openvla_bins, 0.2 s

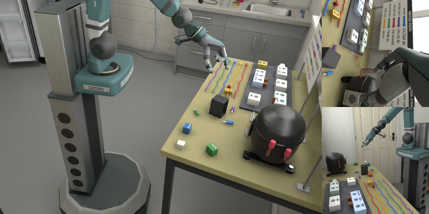R 225 -151 949, 25 97 0, 90 -24 37, 37, tips 15 12 125, 15 83 126, 6 44 73. Base. Camera 643, 5 -82 -57

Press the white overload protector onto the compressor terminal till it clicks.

109 157 118 143 150 148 90 128 127 128 128 130 128 128 128 129 128 128 128
